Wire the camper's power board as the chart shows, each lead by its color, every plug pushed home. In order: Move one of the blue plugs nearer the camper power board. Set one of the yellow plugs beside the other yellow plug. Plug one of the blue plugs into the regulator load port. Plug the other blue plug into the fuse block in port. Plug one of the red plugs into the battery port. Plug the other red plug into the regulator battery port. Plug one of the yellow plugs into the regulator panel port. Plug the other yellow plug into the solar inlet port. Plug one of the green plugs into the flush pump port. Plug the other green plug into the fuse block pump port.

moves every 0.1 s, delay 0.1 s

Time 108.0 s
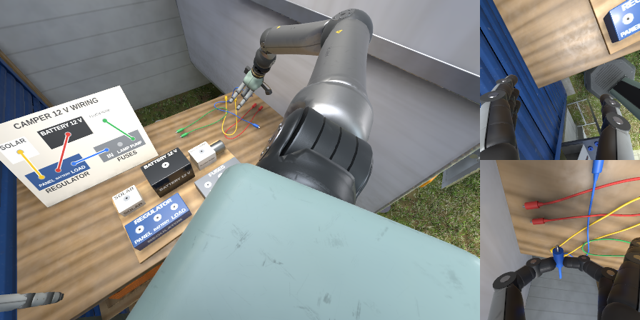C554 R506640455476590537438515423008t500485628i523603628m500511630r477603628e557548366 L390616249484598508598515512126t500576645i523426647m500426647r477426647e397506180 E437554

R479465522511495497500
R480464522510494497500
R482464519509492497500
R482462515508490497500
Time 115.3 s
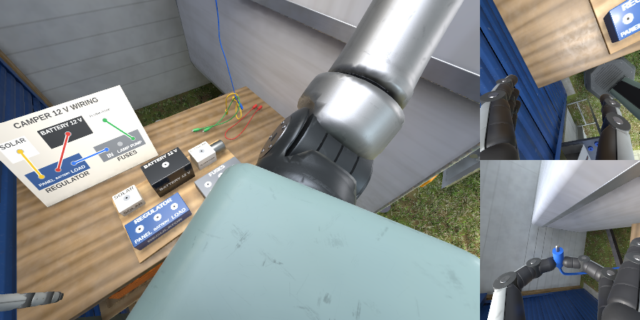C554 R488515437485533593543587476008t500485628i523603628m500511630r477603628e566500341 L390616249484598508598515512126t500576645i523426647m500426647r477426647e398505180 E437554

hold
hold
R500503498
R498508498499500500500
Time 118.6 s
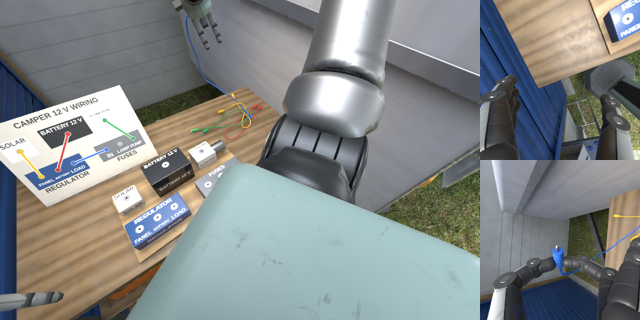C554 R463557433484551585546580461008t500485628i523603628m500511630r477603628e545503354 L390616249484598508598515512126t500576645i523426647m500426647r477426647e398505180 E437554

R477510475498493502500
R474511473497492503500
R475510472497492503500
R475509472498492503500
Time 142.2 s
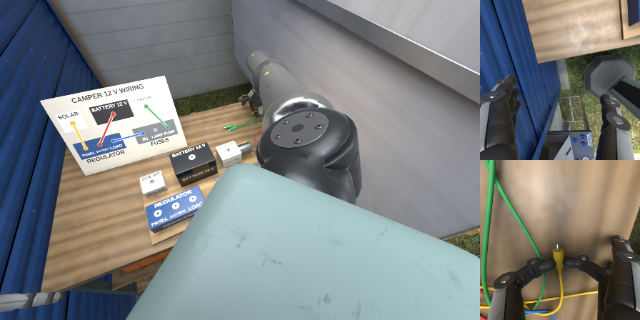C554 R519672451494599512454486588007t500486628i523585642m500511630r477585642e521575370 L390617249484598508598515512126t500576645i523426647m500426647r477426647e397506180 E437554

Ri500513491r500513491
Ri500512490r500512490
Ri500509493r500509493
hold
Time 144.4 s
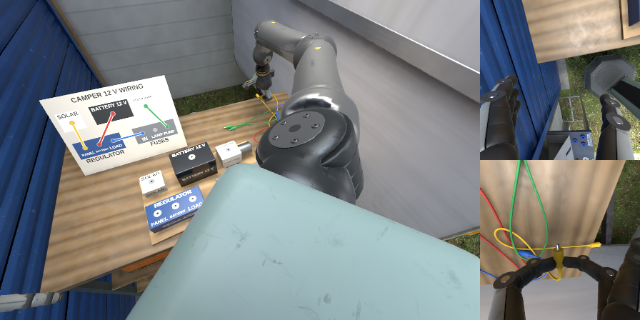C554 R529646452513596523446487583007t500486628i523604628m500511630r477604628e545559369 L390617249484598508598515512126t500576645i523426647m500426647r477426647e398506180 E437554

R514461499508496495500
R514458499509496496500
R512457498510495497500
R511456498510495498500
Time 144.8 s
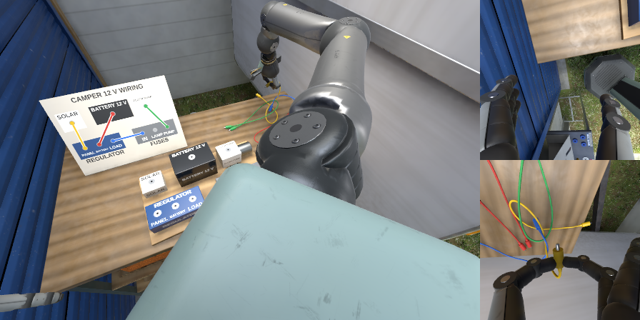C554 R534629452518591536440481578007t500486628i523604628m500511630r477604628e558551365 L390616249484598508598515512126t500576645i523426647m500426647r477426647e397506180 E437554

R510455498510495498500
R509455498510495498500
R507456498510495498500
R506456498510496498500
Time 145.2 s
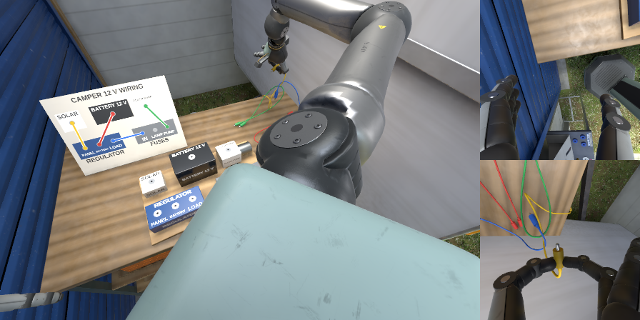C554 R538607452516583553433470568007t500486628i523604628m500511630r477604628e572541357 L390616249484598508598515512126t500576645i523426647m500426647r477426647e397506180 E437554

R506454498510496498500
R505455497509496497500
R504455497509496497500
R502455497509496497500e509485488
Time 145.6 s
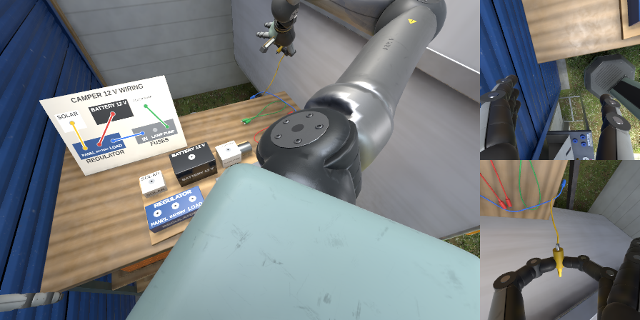C554 R540590452516575564428464560007t500486628i523604628m500511630r477604628e577537352 L390616249484598508598515512126t500576645i523426647m500426647r477426647e397506180 E437554

R502454497509496497500e507483489
R501454496510496497500e507486489
R501455496510497497500e506483488
R501455497509497497500e504482489
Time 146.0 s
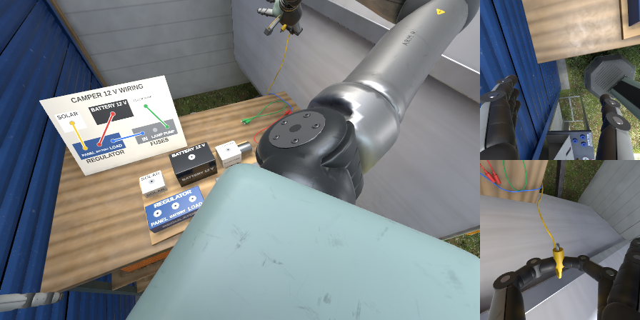C554 R540567452515563576423459549007t500486628i523604628m500511630r477604628e582528345 L390617249484598508598515512126t500576645i523426647m500426647r477426647e397506180 E437554

R500455497509497497500e503486491
R499456496509497497500
R499454496510497497500
R499456496509497496500
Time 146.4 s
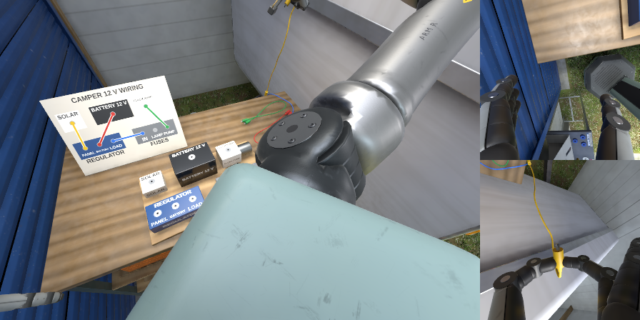C554 R540551451513553583419457540007t500486628i523604628m500511630r477604628e583524342 L390617249484598508598515512126t500576645i523426647m500426647r477426647e397506180 E437554

R500459497508498496500
R499466497507498497500
R499473497506498498500
R500479498505499499500
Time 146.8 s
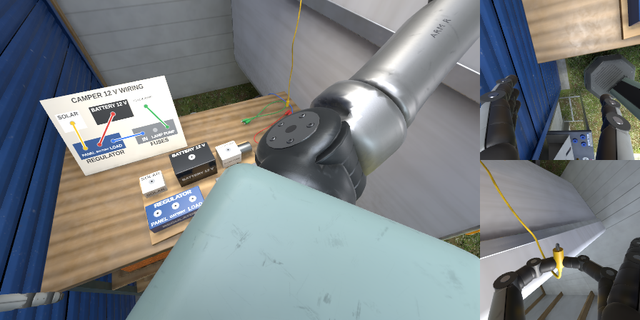C554 R539534451513543589416457532007t500486628i523604628m500511630r477604628e584521339 L390617249484598508598515512126t500576645i523426647m500426647r477426647e397506180 E437554

R500484498504499499500
R500488498503499499500
R500492498
R501495498501500500500
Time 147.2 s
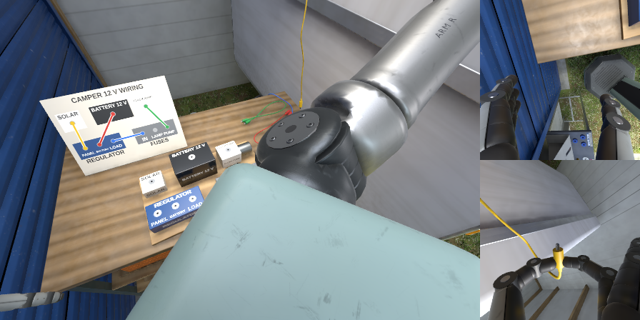C554 R539528451512538592415457529007t500486628i523604628m500511630r477604628e584520338 L390617249484598508598515512126t500576645i523426647m500426647r477426647e397506180 E437554

R501497498
hold
hold
hold
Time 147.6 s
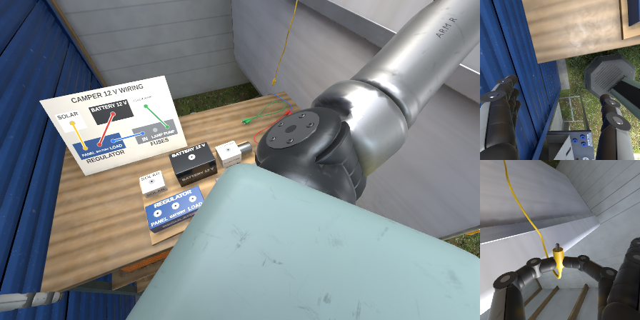C554 R539527451512538592415457529007t500486628i523604628m500511630r477604628e584520338 L390617249484598508598515512126t500576645i523426647m500426647r477426647e397506180 E437554

hold
hold
hold
hold
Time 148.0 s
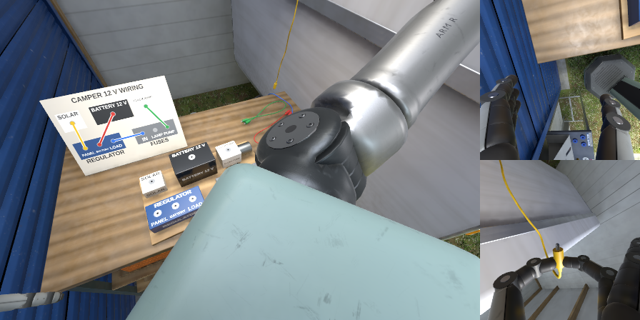C554 R539527451512538592415457529007t500486628i523604628m500511630r477604628e584520338 L390617249484598508598515512126t500576645i523426647m500426647r477426647e397506180 E437554

hold
hold
hold
hold
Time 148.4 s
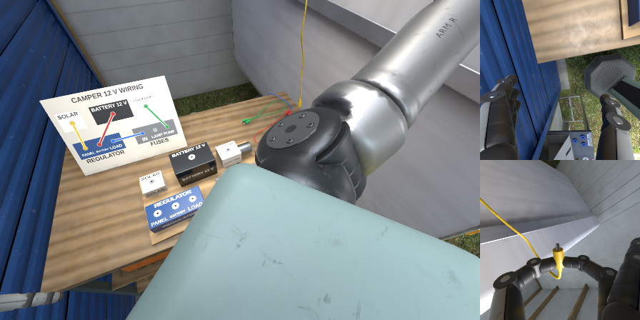C554 R539527451512538592415457529007t500486628i523604628m500511630r477604628e584520338 L390617249484598508598515512126t500576645i523426647m500426647r477426647e397506180 E437554

hold
hold
hold
hold
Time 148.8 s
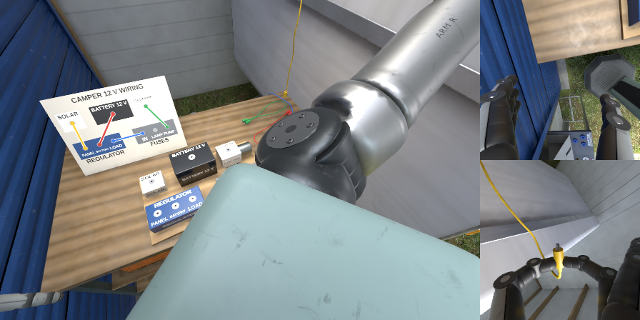C554 R539527451512538592415457529007t500486628i523604628m500511630r477604628e584520338 L390617249484598508598515512126t500576645i523426647m500426647r477426647e397506180 E437554

hold
hold
hold
hold
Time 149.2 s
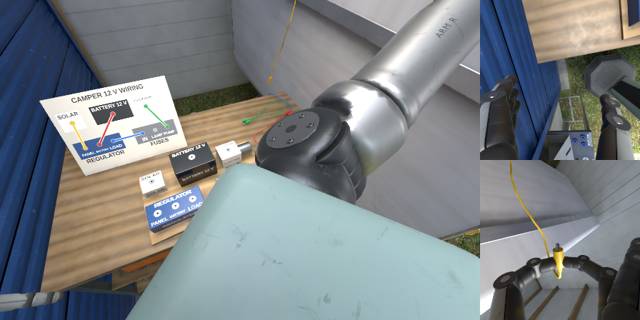C554 R539527451512538592415457529007t500486628i523604628m500511630r477604628e584520338 L390617249484598508598515512126t500576645i523426647m500426647r477426647e397506180 E437554

hold
hold
hold
hold
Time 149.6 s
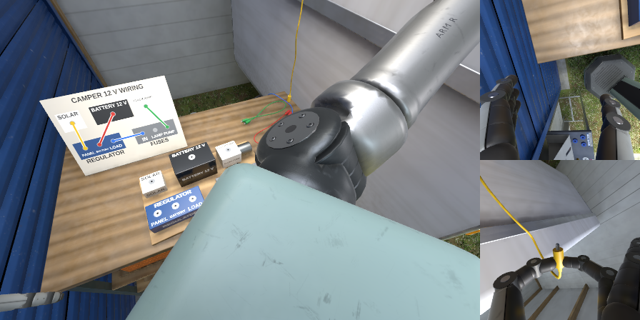C554 R539527451512538592415457529007t500486628i523604628m500511630r477604628e584520338 L390617249484598508598515512126t500576645i523426647m500426647r477426647e397506180 E437554

hold
hold
hold
hold
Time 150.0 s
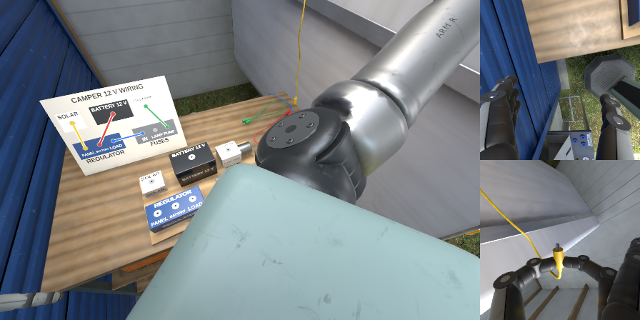C554 R539527451512538592415457529007t500486628i523604628m500511630r477604628e584520338 L390617249484598508598515512126t500576645i523426647m500426647r477426647e397506180 E437554

hold
hold
hold
hold
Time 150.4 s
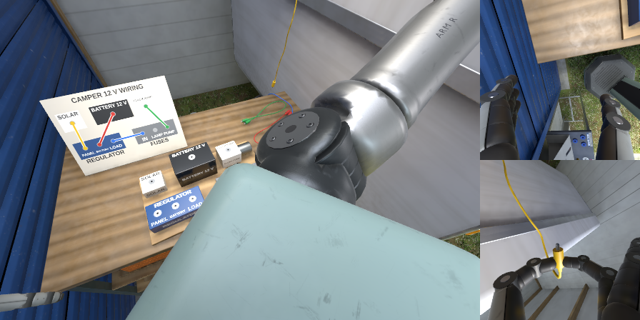C554 R539527451512538592415457529007t500486628i523604628m500511630r477604628e584520338 L390617249484598508598515512126t500576645i523426647m500426647r477426647e397506180 E437554

hold
hold
hold
hold
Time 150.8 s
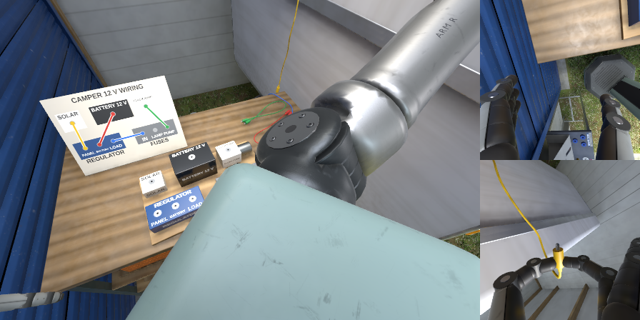C554 R539527451512538592415457529007t500486628i523604628m500511630r477604628e584520338 L390617249484598508598515512126t500576645i523426647m500426647r477426647e397506180 E437554

hold
hold
hold
hold
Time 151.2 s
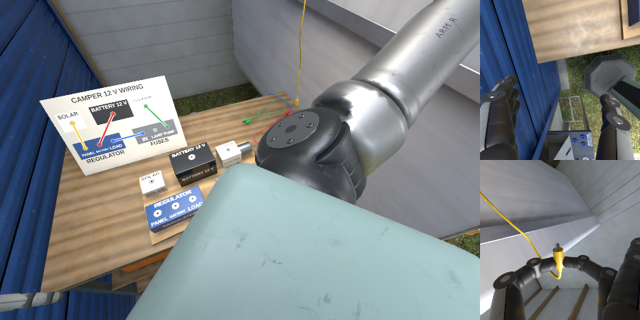C554 R539527451512538592415457529007t500486628i523604628m500511630r477604628e584520338 L390617249484598508598515512126t500576645i523426647m500426647r477426647e397506180 E437554

hold
hold
hold
hold
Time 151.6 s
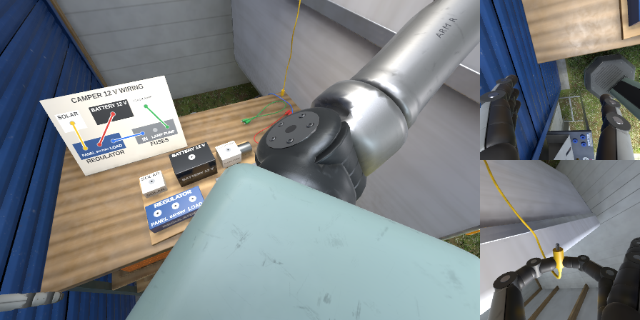C554 R539527451512538592415457529007t500486628i523604628m500511630r477604628e584520338 L390617249484598508598515512126t500576645i523426647m500426647r477426647e397506180 E437554

hold
hold
hold
hold
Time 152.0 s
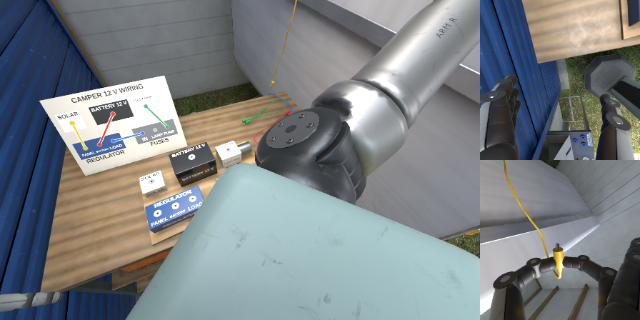C554 R539527451512538592415457529007t500486628i523604628m500511630r477604628e584520338 L390617249484598508598515512126t500576645i523426647m500426647r477426647e397506180 E437554

hold
hold
hold
hold
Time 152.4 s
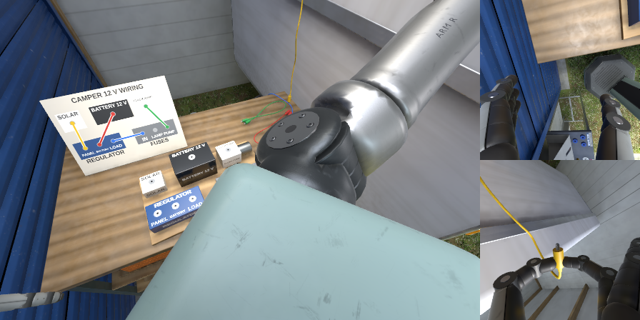C554 R539527451512538592415457529007t500486628i523604628m500511630r477604628e584520338 L390617249484598508598515512126t500576645i523426647m500426647r477426647e397506180 E437554

hold
hold
hold
hold
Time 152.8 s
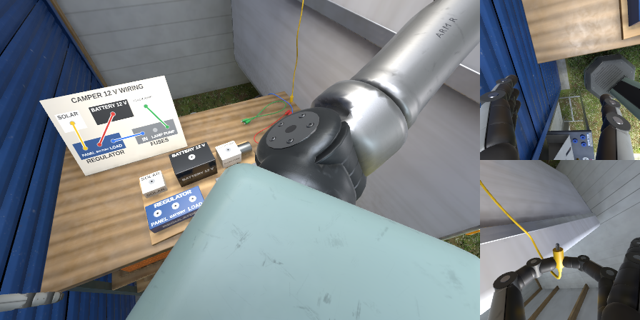C554 R539527451512538592415457529007t500486628i523604628m500511630r477604628e584520338 L390617249484598508598515512126t500576645i523426647m500426647r477426647e397506180 E437554

hold
hold
hold
hold
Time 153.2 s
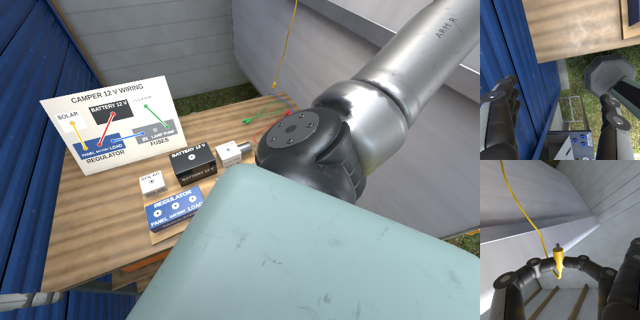C554 R539527451512538592415457529007t500486628i523604628m500511630r477604628e584520338 L390617249484598508598515512126t500576645i523426647m500426647r477426647e397506180 E437554

hold
hold
hold
hold
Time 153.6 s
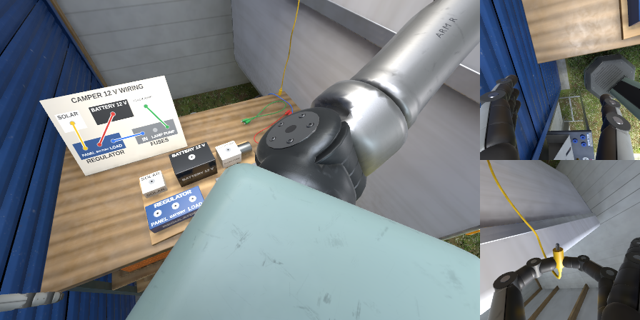C554 R539527451512538592415457529007t500486628i523604628m500511630r477604628e584520338 L390617249484598508598515512126t500576645i523426647m500426647r477426647e397506180 E437554

hold
hold
hold
hold
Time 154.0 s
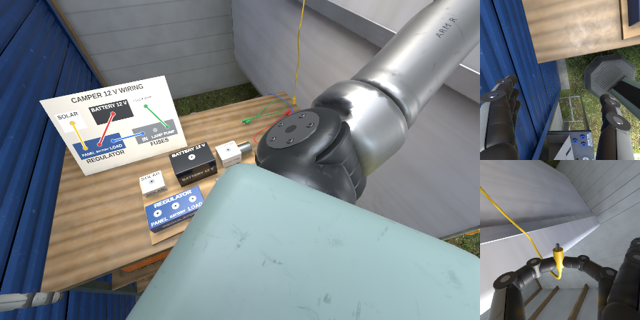C554 R539527451512538592415457529007t500486628i523604628m500511630r477604628e584520338 L390617249484598508598515512126t500576645i523426647m500426647r477426647e397506180 E437554

hold
hold
hold
hold
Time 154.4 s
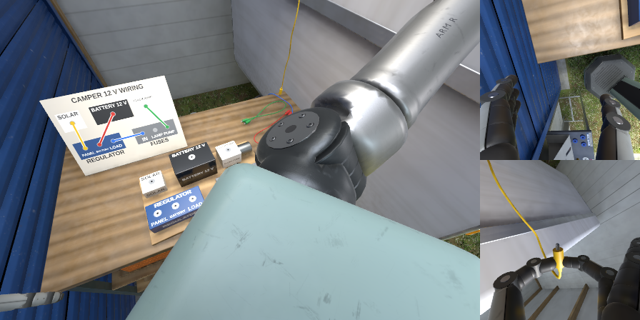C554 R539527451512538592415457529007t500486628i523604628m500511630r477604628e584520338 L390617249484598508598515512126t500576645i523426647m500426647r477426647e397506180 E437554

hold
hold
hold
hold
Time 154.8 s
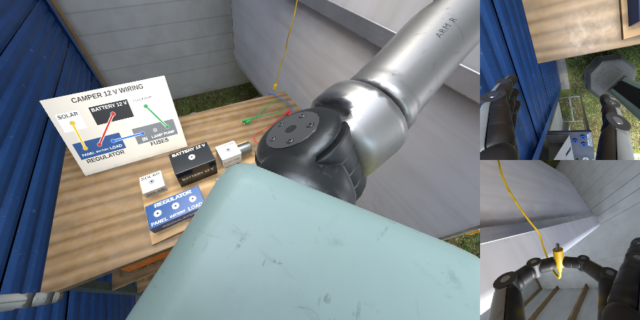C554 R539527451512538592415457529007t500486628i523604628m500511630r477604628e584520338 L390617249484598508598515512126t500576645i523426647m500426647r477426647e397506180 E437554

hold
hold
hold
hold
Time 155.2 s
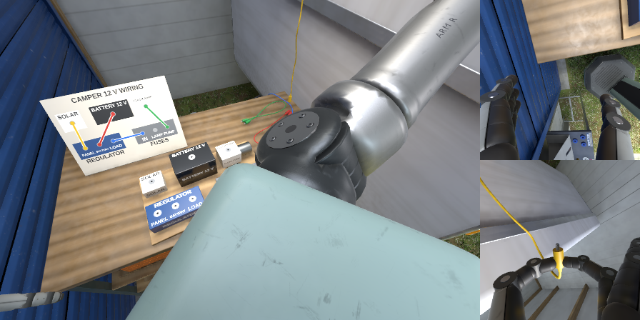C554 R539527451512538592415457529007t500486628i523604628m500511630r477604628e584520338 L390617249484598508598515512126t500576645i523426647m500426647r477426647e397506180 E437554

hold
hold
hold
hold
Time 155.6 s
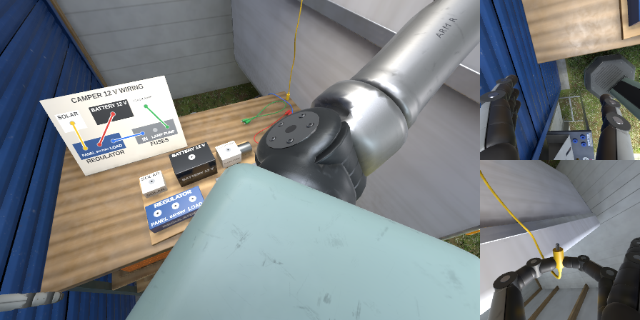C554 R539527451512538592415457529007t500486628i523604628m500511630r477604628e584520338 L390617249484598508598515512126t500576645i523426647m500426647r477426647e397506180 E437554

hold
hold
hold
hold
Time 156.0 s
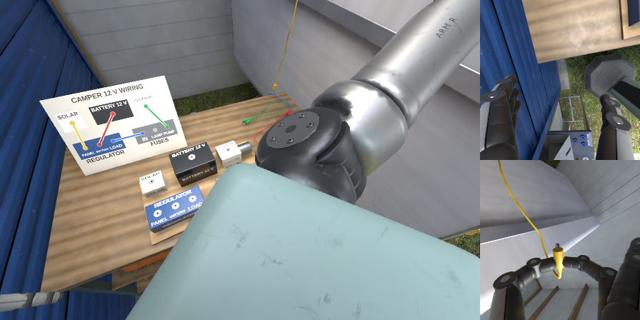C554 R539527451512538592415457529007t500486628i523604628m500511630r477604628e584520338 L390617249484598508598515512126t500576645i523426647m500426647r477426647e397506180 E437554

hold
hold
hold
hold
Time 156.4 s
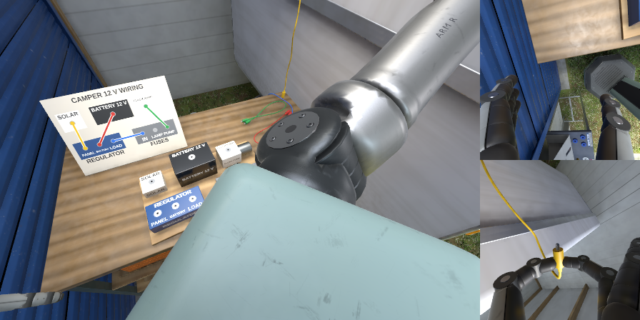C554 R539527451512538592415457529007t500486628i523604628m500511630r477604628e584520338 L390617249484598508598515512126t500576645i523426647m500426647r477426647e397506180 E437554

hold
hold
hold
hold
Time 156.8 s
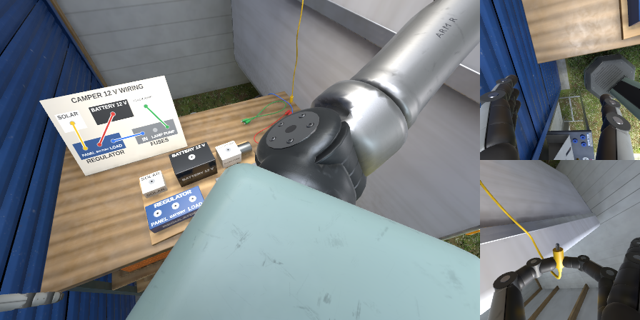C554 R539527451512538592415457529007t500486628i523604628m500511630r477604628e584520338 L390617249484598508598515512126t500576645i523426647m500426647r477426647e397506180 E437554

hold
hold
hold
hold
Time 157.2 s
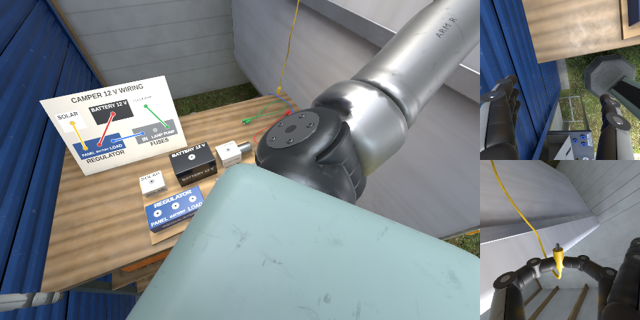C554 R539527451512538592415457529007t500486628i523604628m500511630r477604628e584520338 L390617249484598508598515512126t500576645i523426647m500426647r477426647e397506180 E437554

hold
hold
hold
hold
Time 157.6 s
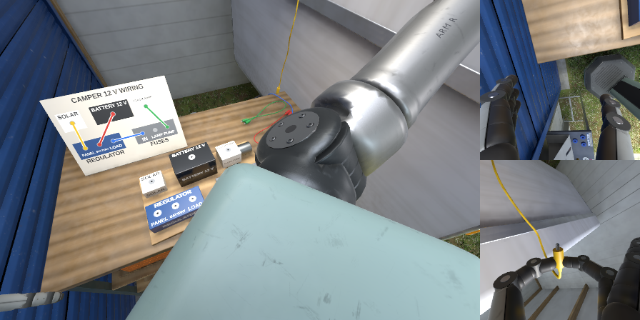C554 R539527451512538592415457529007t500486628i523604628m500511630r477604628e584520338 L390617249484598508598515512126t500576645i523426647m500426647r477426647e397506180 E437554

hold
hold
hold
hold
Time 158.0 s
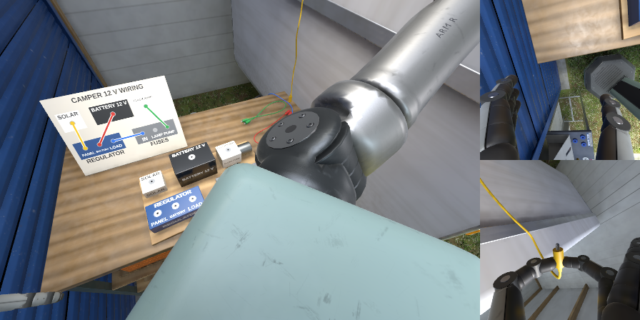C554 R539527451512538592415457529007t500486628i523604628m500511630r477604628e584520338 L390617249484598508598515512126t500576645i523426647m500426647r477426647e397506180 E437554

hold
hold
hold
hold
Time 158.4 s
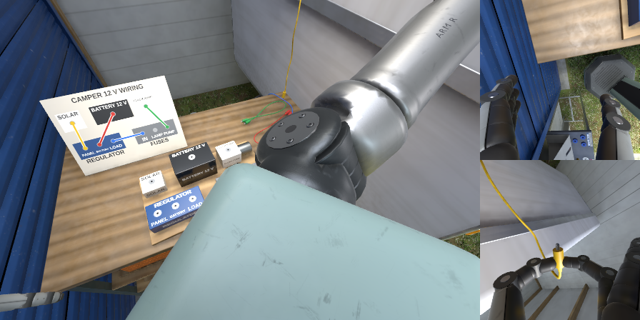C554 R539527451512538592415457529007t500486628i523604628m500511630r477604628e584520338 L390617249484598508598515512126t500576645i523426647m500426647r477426647e397506180 E437554

hold
hold
hold
hold
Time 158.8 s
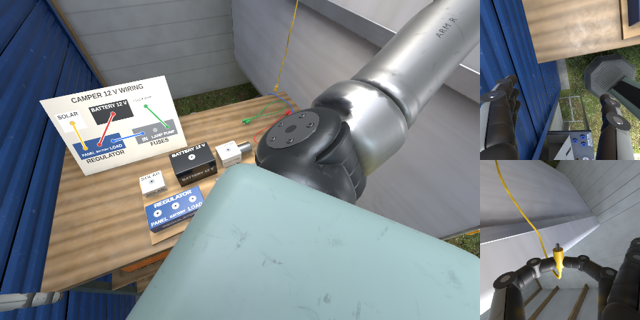C554 R539527451512538592415457529007t500486628i523604628m500511630r477604628e584520338 L390617249484598508598515512126t500576645i523426647m500426647r477426647e397506180 E437554

hold
hold
hold
hold
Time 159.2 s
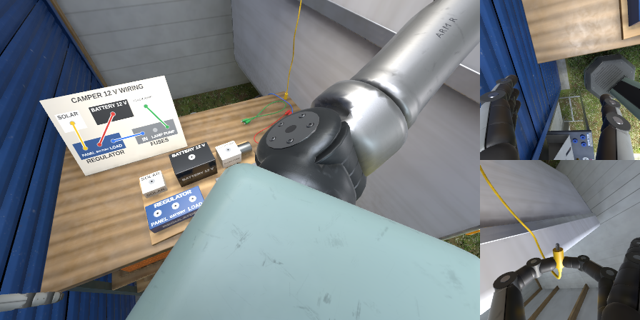C554 R539527451512538592415457529007t500486628i523604628m500511630r477604628e584520338 L390617249484598508598515512126t500576645i523426647m500426647r477426647e397506180 E437554

R500498496
R499496490500497500500
R498494484499493501500
R499492480499492502500
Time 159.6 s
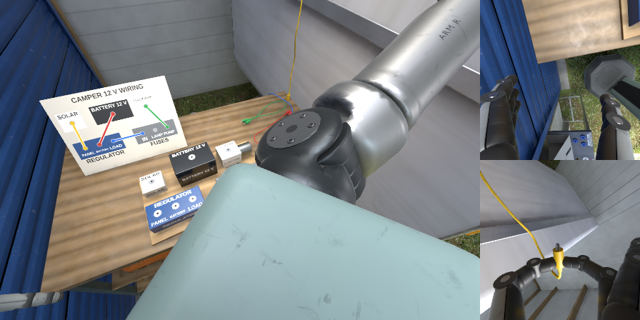C554 R538527448507539592414456525007t500486628i523604628m500511630r477604628e587520335 L390617249484598507598515512126t500576645i523426647m500426647r477426647e397506180 E437554

R499492479499491502500
R497491477499490502500
R496491475499489502500
R496490473500487503500
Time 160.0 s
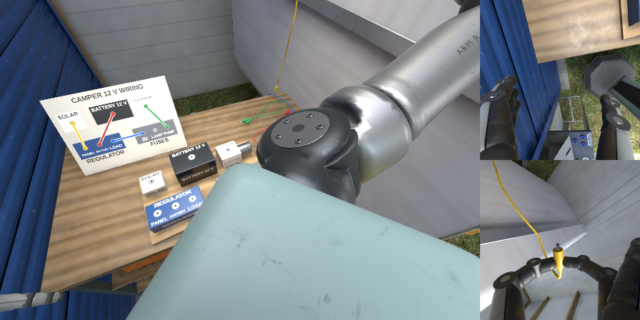C554 R536524440495540592412454515007t500486628i523604628m500511630r477604628e591523331 L390617249484598508598515512126t500576645i523426647m500426647r477426647e397506180 E437554

R495489470501485503500
R494488467503483503500
R493488465504482503500
R491489465504482503500e512530488
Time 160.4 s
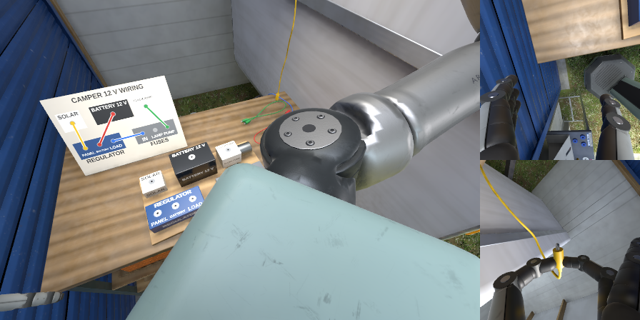C554 R533519427472536589413450493007t500486628i523604628m500511630r477604628e599531323 L390617249484598508598515512126t500576645i523426647m500426647r477426647e397506180 E437554

R489490466505483502500e507536498
R486491467507483501500e506536498
R484491467508482501500e505532496
R482491466510482500500
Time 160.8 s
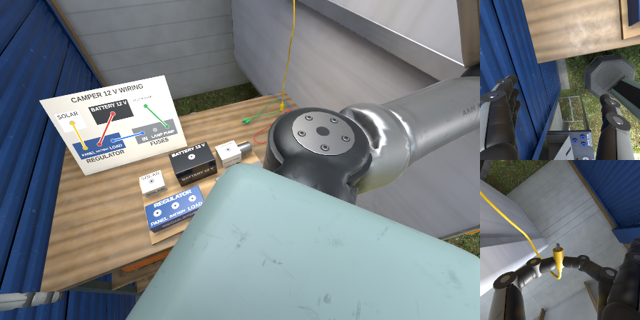C554 R527515413449527581420450466007t500486628i523604628m500511630r477604628e603545319 L390616249484598508598515512126t500576645i523426647m500426647r477426647e397506180 E437554

R480492466512483499500
R478493472513484498500
R476494477514483497500
R473495482516484496500
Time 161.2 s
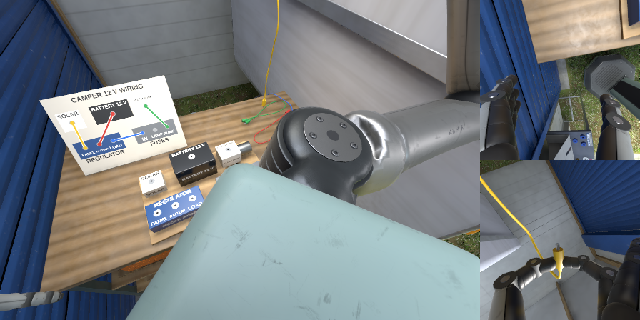C554 R516512399427513567433463436007t500486628i523604628m500511630r477604628e603560318 L390616249484598508598515512126t500576645i523426647m500426647r477426647e397506181 E437554

R470496485518484496500
R466496487519485495500
R462495488521486495500
R458496491522487495500
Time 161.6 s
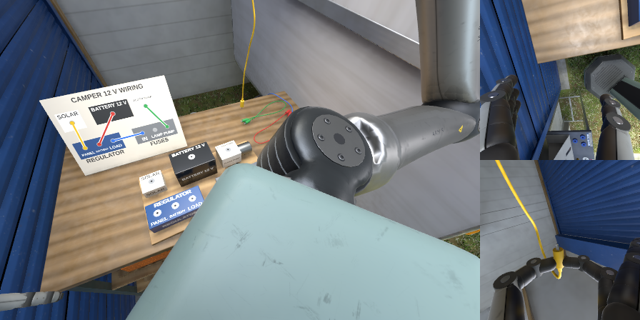C554 R501510393414502552448489415007t500486628i523604628m500511630r477604628e600566324 L390616249484598508598515512126t500576645i523426647m500426647r477426647e397506181 E437554

R454496493523488495500
R450496495524490496500e489495521
R448496496524491497500e485492526
R445497496525491497500
